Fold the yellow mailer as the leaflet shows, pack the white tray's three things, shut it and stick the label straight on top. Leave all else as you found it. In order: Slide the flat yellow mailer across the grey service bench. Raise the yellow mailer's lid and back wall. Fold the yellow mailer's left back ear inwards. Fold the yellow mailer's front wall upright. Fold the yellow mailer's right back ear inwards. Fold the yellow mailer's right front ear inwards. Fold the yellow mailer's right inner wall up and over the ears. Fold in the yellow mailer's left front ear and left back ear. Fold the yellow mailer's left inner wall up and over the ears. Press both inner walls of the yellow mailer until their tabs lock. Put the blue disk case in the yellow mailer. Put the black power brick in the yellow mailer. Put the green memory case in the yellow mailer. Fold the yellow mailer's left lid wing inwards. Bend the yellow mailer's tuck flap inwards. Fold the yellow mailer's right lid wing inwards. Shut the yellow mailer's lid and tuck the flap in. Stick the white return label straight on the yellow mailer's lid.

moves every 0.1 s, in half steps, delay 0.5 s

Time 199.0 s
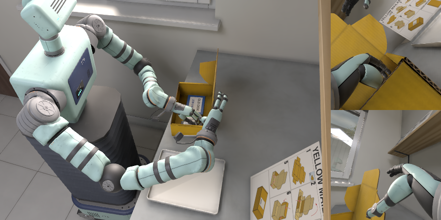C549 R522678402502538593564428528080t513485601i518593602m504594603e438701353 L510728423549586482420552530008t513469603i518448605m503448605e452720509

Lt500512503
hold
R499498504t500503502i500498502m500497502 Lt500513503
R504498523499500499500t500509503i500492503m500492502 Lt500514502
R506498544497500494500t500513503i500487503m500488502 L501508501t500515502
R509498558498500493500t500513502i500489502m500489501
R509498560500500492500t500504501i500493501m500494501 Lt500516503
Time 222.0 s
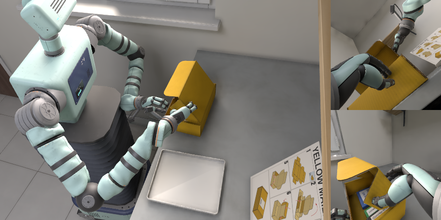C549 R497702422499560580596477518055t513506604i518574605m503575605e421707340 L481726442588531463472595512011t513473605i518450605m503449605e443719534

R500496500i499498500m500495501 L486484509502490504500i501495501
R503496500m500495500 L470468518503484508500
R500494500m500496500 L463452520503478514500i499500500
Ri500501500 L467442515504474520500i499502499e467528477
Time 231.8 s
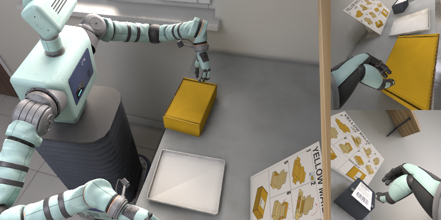C549 R476698309557574465564433462030t513518604i517561605m504560605e363682317 L517704465475597501449486585012t512473605i518448606m503448605e471690532

hold
hold
hold
R501518496492500488500
R504542493486500476500
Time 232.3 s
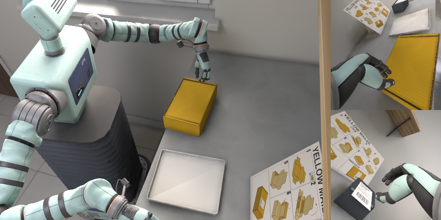C549 R476698309557575465564433462030t513518604i517561605m504560605e363682317 L517705465475597501448486585012t512473605i518448606m503448605e471690532

R505556494483500471500
R507558493483500468500e500616574
R510560490480500468500e511614589
R514558491480502471500e526606595
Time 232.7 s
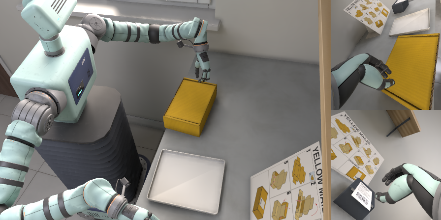C549 R477699309560572463561430463030t513518604i517561605m504560605e363686318 L517705465475597501448486585012t512473605i518448606m503448605e471690532

R521542489485500481500
R528524485493500490500
R528508482
R523500484
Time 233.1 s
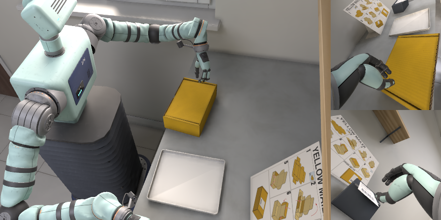C549 R479712306574551455543414473030t513518604i517561605m504560605e362711334 L517705465475597501448486585012t512473605i518448606m503448605e471690532

R512496490
hold
R499496501
hold
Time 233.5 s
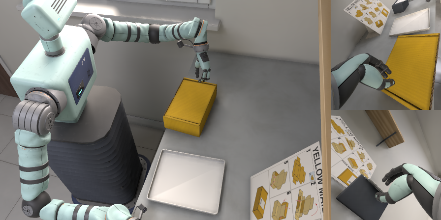C549 R485719303578541452535409478030t513518604i517561605m504560605e370721343 L518705465475597501448486585012t512473605i518448606m503448605e471690532

Rt500502500i500499500m500498500
Rt500504500i500497500m500496500
hold
Rt500503500i500497500m500496500
Rt500503500i500497500m500496500
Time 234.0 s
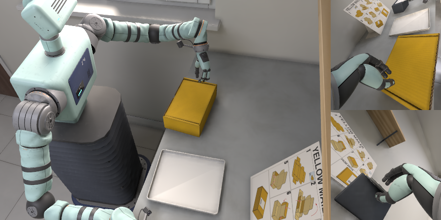C549 R487719302578541452535409478030t513518604i517561605m504560605e373721342 L517705465475597501448486585012t512473605i518448606m503448605e471690532

Rt500503500i500497500m500496500
Rt500503500i500497500m500496500
Rt500503500i500497500m500496500
Rt500503500i500497500m500496500
Rt500503500i500497500m500496500
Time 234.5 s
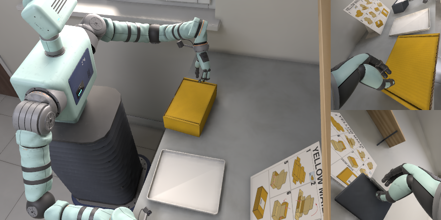C549 R487719302578541452535409478022t513522604i517557605m504555605e373721342 L517705465475597501448486585012t512473605i518448606m503448605e471690532

Rt500504500i500497500m500496500
Ri500497500m500496500
Rt500504500i500496500m500496500
Rt500504500m500496500
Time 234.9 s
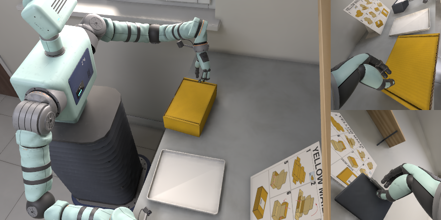C549 R487719302578541452535409478014t513525604i517553605m504551605e373721342 L517705465475597501448486585012t512473605i518448606m503448605e471690532

Ri500496500
Ri500496500m499500500
Rt500499500i500496500
Ri500496500
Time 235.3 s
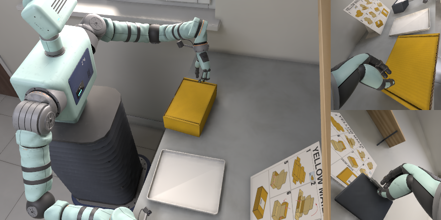C549 R487719302578541452535409478006t513529604i517550605m504546605e373721342 L517705465475597501448486585012t512473605i518448606m503448605e471690532

Rt500505499i500499499m500497499
Rt501511496i500496497m501496498
Rt501515495i500494497m501495498
Rt501513495
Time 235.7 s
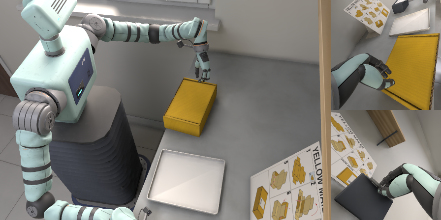C549 R487719302578541452535409478001t513531605i517545605m503544606e373721342 L517705465475597501448486585012t512473605i518448606m503448605e471690532

Rt501511496
Ri499494497m500494497
hold
R494496503
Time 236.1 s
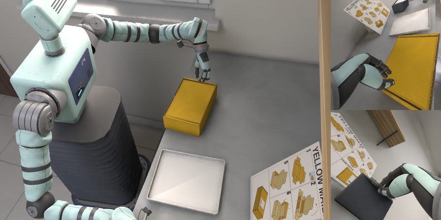C549 R487719302578541452535409478000t513533604i518544604m503544605e373721342 L517705465475597501448486585012t512473605i518448606m503448605e471690532

R482490511
R467478518
R460448523506500508500
R467422518511500518500
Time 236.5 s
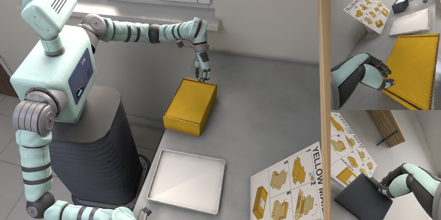C549 R487719302578541452535409479000t513534604i518543604m504544605e373721342 L517705465475597501448486585012t512473605i518448606m503448605e471690532

R482416513515500525500e479396405
R492416509518500530500
R496416516520498532500
R497418533520494529500e514376434
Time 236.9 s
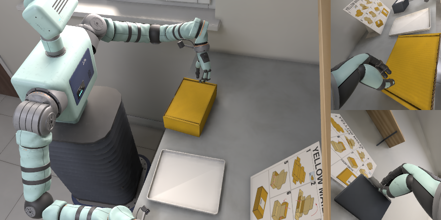C549 R483716304577542452536409477000t513534604i517543604m503543605e366718341 L518705465475597501448486585012t512473605i518448606m503448605e471690532

R502438562513488518500e521414460
R510464586507482507500
R515484596501478499500
R518496598500478494500e534524502
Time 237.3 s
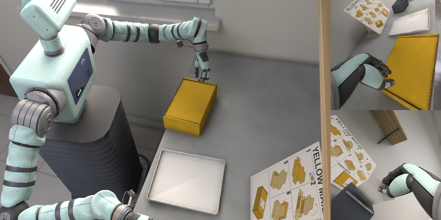C549 R479698306567561458552421468000t513534604i517543604m503542605e364694321 L517705465475597501448486585012t512473605i518448606m503448605e471690532

R519498600500478492500e541532505
R521498601500478492500e546538510
R521498601500478492500e550540514
R519498600500476492500e552542518
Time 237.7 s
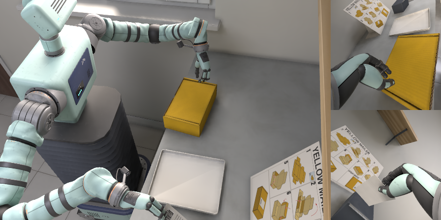C549 R481688321563572470564430469000t513534604i517543604m503542605e369684316 L517705465475597501448486585012t512473605i518448606m503448605e471690532

R521500601500476492500e555544521
R521500601500478492500e559542525
R521498601500478492500e561538529 L499496501
R520498603500476492500
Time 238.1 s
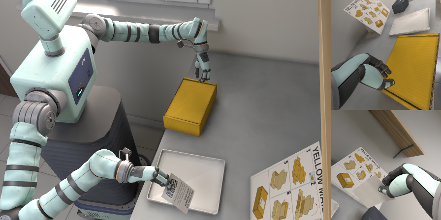C549 R485688343571568480565426480000t513534604i517543604m503542605e379691318 L518705465475597501448486585012t512473605i518448606m503448605e471690532

R520500603500478492500
R517502603498482490500
R514504603498490490500e563550564
R510506604498500490500e561556581
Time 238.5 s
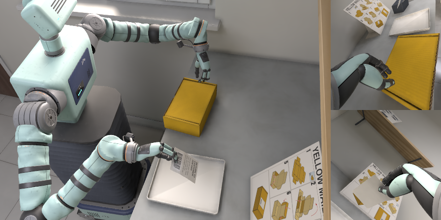C549 R490688365577563490562422491000t513534604i517543604m503542605e391700323 L517705465475597501448486585012t512473605i518448606m503448605e471690532

R503508606498508490500e554564604
R500512606500514489500e541562620
R496514605500520489500e535552627
R494514606498524487500e528538629
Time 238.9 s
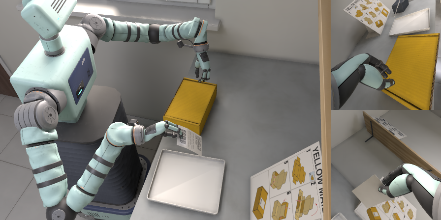C549 R495689388582558500558418501000t513534604i517543604m503542605e404711335 L517705465475597501448486585012t512473605i518448606m503448605e471690532

R494514604498524487500e522524627
R494514604498524490500e515512623
R495514602498524490500e515500620
R495514599500522489500e524484604
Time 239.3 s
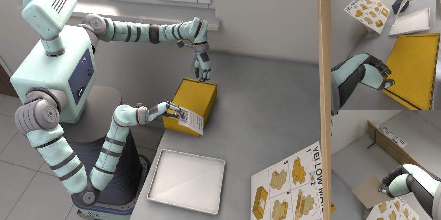C549 R496692410585551492551414497000t513534604i517543604m503542605e414724361 L518705466475597501448486585012t512473605i518448606m503448605e471690532

R495512582498518490500e531474578
R495506561498512493500e529474557
R497502533500506497500e517484532
Re507494510
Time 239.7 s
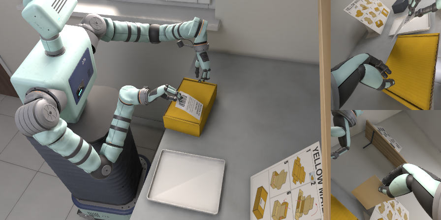C549 R495695433586544475542410489000t513534604i517543604m503542605e418727389 L518705466475597501448486585012t512473605i518448606m503448605e471690532

hold
hold
hold
hold
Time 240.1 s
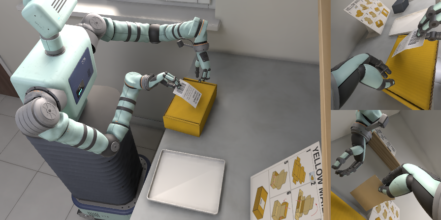C549 R495697450585537463534407486000t513534604i517543604m503542605e423723402 L518705466475597501448486585012t512473605i518448606m503448605e471690532

R498498496
R497498494
hold
R497498497
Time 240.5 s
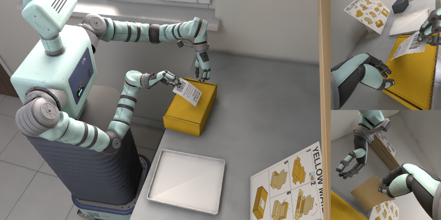C549 R495697450585537463534407485000t513534604i517543604m503542605e423723402 L517705466475597501448486585012t512473605i518448606m503448605e471690532

hold
hold
R499518499500500497500e504498493
R497536497498500496500e507498487
